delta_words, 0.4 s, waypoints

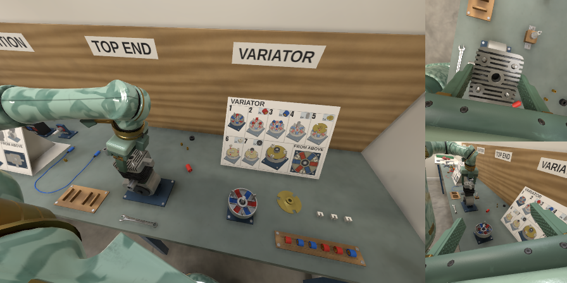R 332 209 73, -77 12 63, 56 -36 75, 110. L -250 356 294, -34 94 6, 18 0 98, 74. Base. Camera 561, 0 70 71, 100 0 0

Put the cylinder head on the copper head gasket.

R right 0 L up 1 tipaway 0 open 14 B500500500
